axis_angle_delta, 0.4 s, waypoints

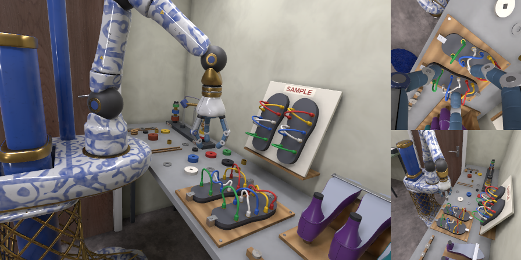R 328 -239 215, 6 0 -100, 99 9 6, 50, tips 0 -33 146, 29 17 146, -29 16 147. Base. Camera -50 -770 451, 50 82 -29, 86 -50 9

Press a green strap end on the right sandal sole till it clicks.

done
